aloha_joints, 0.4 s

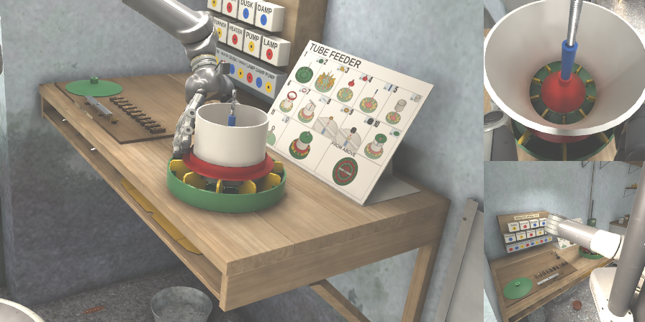R joints -66 77 -70 96 24 48 141, 681 39 931, 30 -62 -72, -90 -45 2, 152, tips 0 -89 177, 30 95 176, 0 88 178, -30 95 176. Torso joints 802. Camera 703 -1223 1433, 2 92 -40, 100 2 10
[-1.158, 1.342, -1.226, 1.672, 0.416, 0.839, 2.456, 1.00, 0.000, -0.089, 0.177, 0.030, 0.095, 0.176, 0.000, 0.088, 0.178, -0.030, 0.095, 0.176, 0.802]

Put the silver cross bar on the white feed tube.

[-1.183, 1.321, -1.246, 1.683, 0.395, 0.866, 2.448, 1.00, 0.000, -0.092, 0.177, 0.030, 0.117, 0.164, 0.000, 0.089, 0.179, -0.030, 0.113, 0.166, 0.802]
